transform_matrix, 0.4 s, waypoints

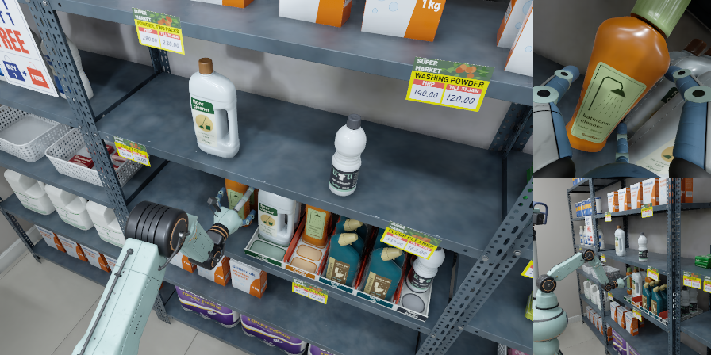R 735 65 135, 100 1 0, 1 -100 -2, 129, tips 0 -73 147, 62 36 147, -63 36 147. Base. Camera -40 -375 1071, 66 30 -69, 41 -91 0
matrix: 0.002 0.014 1.000 0.735 -0.023 -1.000 0.014 0.065 1.000 -0.023 -0.001 0.135; gripper: 0.129; thumb: 0.000 -0.073 0.147; index: 0.062 0.036 0.147; middle: -0.063 0.036 0.147
base: 0.000 0.000 0.000

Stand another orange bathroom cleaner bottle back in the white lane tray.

matrix: 0.003 0.015 1.000 0.742 -0.023 -1.000 0.015 0.065 1.000 -0.023 -0.003 0.135; gripper: 0.126; thumb: 0.000 -0.069 0.147; index: 0.058 0.033 0.147; middle: -0.059 0.034 0.147
